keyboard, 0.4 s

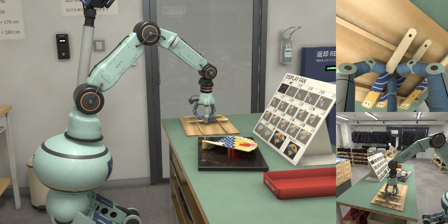R 167 431 1690, -6 99 12, -4 -12 99, 22, tips 0 -21 133, 16 9 132, -15 9 132. Base. Camera 452, -1 22 98, 100 3 0

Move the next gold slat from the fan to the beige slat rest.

> z10 thumb 0 -9 2 index 5 4 0 middle -5 6 1
